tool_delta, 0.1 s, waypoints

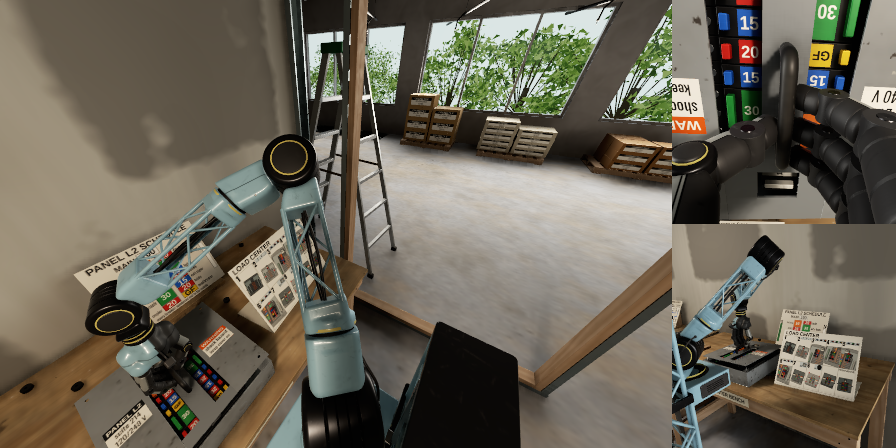R -450 675 281, -1 100 -1, -53 -1 -85, 4, tips 0 -15 175, 30 13 178, 0 13 177, -30 14 178. Base. Camera 836, 0 56 83, 100 0 0

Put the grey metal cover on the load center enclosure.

R502499500496499499496t500522489i500487494m500487495r500486494 B500500500
